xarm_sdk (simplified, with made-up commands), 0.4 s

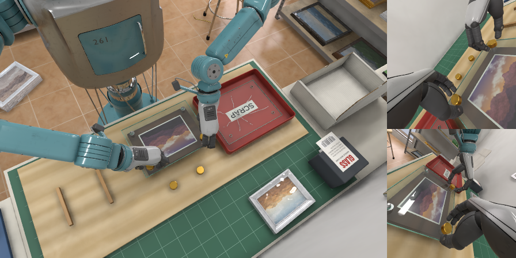R 531 -81 66, 0 -1 -100, 31 95 -1, 34, tips 15 22 124, 24 71 125, 7 71 125. L 528 110 66, -1 0 -100, -96 29 1, 34, tips 15 -22 124, 24 -71 126, 6 -71 125. Base. Camera 770 -123 768, -36 28 -89, 51 86 6
right.set_servo_cartesian([530.6, -81.4, 66.4, -179.7, 0.2, 162.2])
right.set_gripper_position(304)
right.move_thumb(15.2, 22.0, 124.3)
right.move_index(23.7, 71.5, 125.0)
right.move_middle(6.8, 71.3, 125.1)
left.set_servo_cartesian([528.2, 109.9, 66.0, 179.6, 0.0, -107.1])
left.set_gripper_position(301)
left.move_thumb(15.0, -22.2, 124.3)
left.move_index(24.0, -71.2, 125.6)
left.move_middle(6.4, -71.2, 125.1)
base.move(0.0, 0.0, 0.0)

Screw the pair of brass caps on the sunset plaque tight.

right.set_servo_cartesian([529.6, -82.1, 65.7, -179.6, 0.0, 204.8])
right.set_gripper_position(306)
right.move_thumb(15.6, 22.0, 124.3)
right.move_index(23.7, 71.6, 125.0)
right.move_middle(6.8, 71.2, 125.1)
left.set_servo_cartesian([528.0, 109.3, 66.4, 179.7, -0.1, -61.7])
left.set_gripper_position(300)
left.move_thumb(14.7, -21.9, 124.3)
left.move_middle(6.4, -71.0, 125.0)
base.move(0.0, -0.1, 0.0)
